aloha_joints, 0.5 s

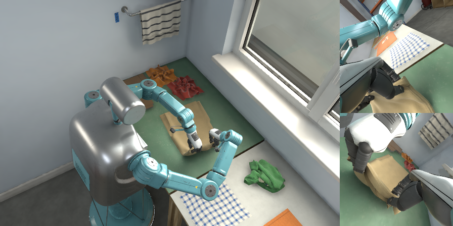R joints 63 41 -36 88 90 -86 -48, 542 -217 910, 1 5 -100, 18 98 5, 3, tips 18 29 124, 21 47 125, 8 47 125. L joints 93 -5 -87 82 81 -56 1, 419 -197 910, 0 0 -100, -7 100 0, 2, tips 13 -29 124, 21 -45 124, 3 -46 125. Torso joints 236. Base. Camera -190 -717 2218, 40 48 -78, 80 -60 3
[1.627, -0.093, -1.513, 1.431, 1.417, -0.977, 0.017, 0.02, 0.013, -0.029, 0.124, 0.021, -0.045, 0.124, 0.003, -0.046, 0.125, 1.100, 0.723, -0.625, 1.531, 1.567, -1.504, -0.832, 0.03, 0.018, 0.029, 0.124, 0.021, 0.047, 0.125, 0.008, 0.047, 0.125, 0.236, 0.000, 0.000, 0.000]

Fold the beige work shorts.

[1.636, -0.072, -1.506, 1.459, 1.415, -0.984, 0.033, 0.00, 0.018, -0.057, 0.113, 0.018, -0.028, 0.115, 0.005, -0.038, 0.119, 1.116, 0.710, -0.630, 1.535, 1.560, -1.508, -0.809, 0.00, 0.018, 0.060, 0.113, 0.018, 0.028, 0.115, 0.005, 0.037, 0.120, 0.236, 0.000, 0.000, 0.000]
